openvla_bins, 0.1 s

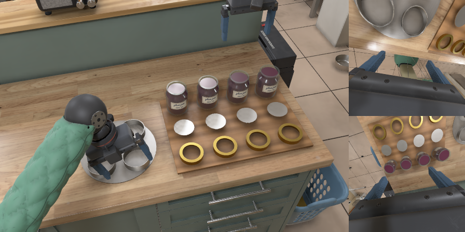R 194 -227 869, 5 66 75, -98 17 -8, 110. L -121 126 829, 32 62 72, 91 -41 -4, 110. Camera 811, -5 -66 -75

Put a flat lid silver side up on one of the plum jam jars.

128 128 128 128 128 128 255 136 126 127 127 128 130 255
